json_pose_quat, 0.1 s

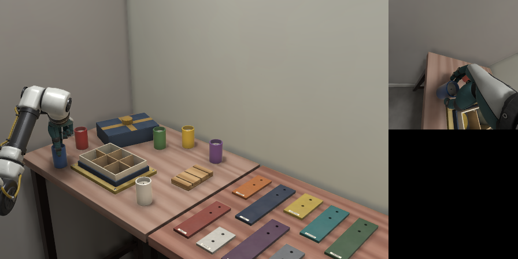R 568 -131 67, 0 0 -100, 87 50 -1, 50, tips 15 14 124, 24 79 126, 6 79 125, -10 40 66, -21 39 60. Base. Camera -662 -854 758, 89 20 -42, 22 -98 0
{"arm": {"position": [0.568, -0.131, 0.067], "rotation": [0.001, -0.501, -0.865, 0.002], "gripper": 0.050, "thumb": [0.015, 0.014, 0.124], "index": [0.024, 0.079, 0.126], "middle": [0.006, 0.079, 0.125], "ring": [-0.010, 0.040, 0.066], "little": [-0.021, 0.039, 0.060]}, "base": [0.000, 0.000, 0.000]}

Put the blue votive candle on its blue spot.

{"arm": {"position": [0.567, -0.131, 0.063], "rotation": [0.001, -0.502, -0.865, 0.002], "gripper": 0.042, "thumb": [0.015, 0.019, 0.124], "index": [0.024, 0.075, 0.126], "middle": [0.006, 0.075, 0.125], "ring": [-0.010, 0.041, 0.066], "little": [-0.021, 0.039, 0.059]}}
